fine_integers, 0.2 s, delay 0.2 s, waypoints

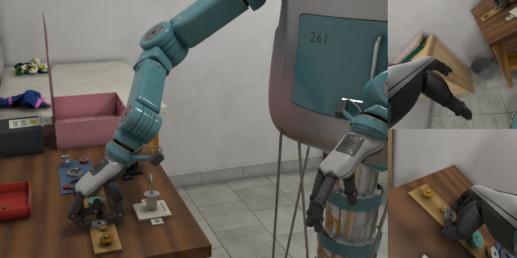R 533 -245 807, 3 7 -100, 96 -28 1, 16, tips 17 25 107, 18 67 108, 6 44 72. L 280 119 899, 0 0 -100, -100 0 0, 96, tips 15 12 123, 21 -106 124, 4 -106 125. Camera 952 517 1306, -62 -71 -33, -75 66 0
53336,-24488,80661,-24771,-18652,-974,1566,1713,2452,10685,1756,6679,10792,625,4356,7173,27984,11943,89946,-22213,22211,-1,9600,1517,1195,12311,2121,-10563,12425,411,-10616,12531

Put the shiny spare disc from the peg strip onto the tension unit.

53339,-24485,83161,-24729,-18602,-812,86,1702,2825,10502,1853,6084,10502,627,4361,6745,27984,11949,89957,-22215,22212,1,9600,1517,1195,12311,2121,-10563,12425,411,-10616,12531
